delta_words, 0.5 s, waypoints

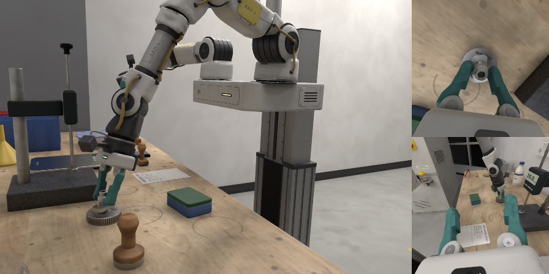R -212 35 1011, 37 7 -93, -90 -22 -38, 72. L -199 241 626, -22 94 -26, -74 1 67, 23. Camera 289, 0 18 98, 100 -2 0

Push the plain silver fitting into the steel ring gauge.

R right 0 L down 9 tipaway 0 close 23
